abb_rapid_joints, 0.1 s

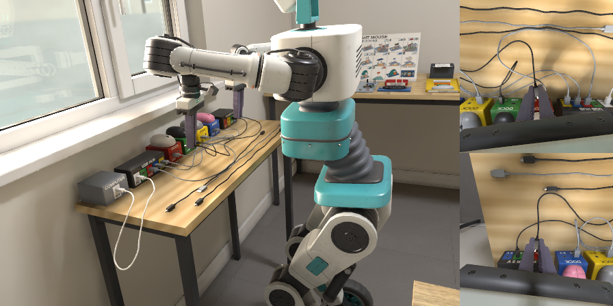R joints 86 68 -85 114 -97 88 -121, 438 -328 66, 12 -3 -99, 23 97 0, 10. L joints 104 18 -106 98 95 -76 83, 463 44 67, 12 1 -99, -10 100 0, 10. Torso joints 298. Base. Camera -148 1071 471, 39 -85 -36, -92 -38 -9
T_ROB_R: MoveAbsJ [85.8,68.1,-85.1,113.7,-96.9,87.9,-121.2], vmax, fine, tool0;
T_ROB_R: g_MoveTo 9.8;
T_ROB_L: MoveAbsJ [103.8,18.4,-106.4,97.5,94.9,-75.9,83.0], vmax, fine, tool0;
T_ROB_L: g_MoveTo 9.8;
Set_torso [298.3];
Set_base [0.0,0.0,0.0];

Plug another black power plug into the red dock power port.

T_ROB_R: MoveAbsJ [84.2,66.8,-85.7,111.7,-97.8,85.5,-128.8], vmax, fine, tool0;
T_ROB_R: g_MoveTo 0.0;
T_ROB_L: MoveAbsJ [101.6,17.8,-106.6,95.7,92.9,-74.0,74.9], vmax, fine, tool0;
T_ROB_L: g_MoveTo 0.0;
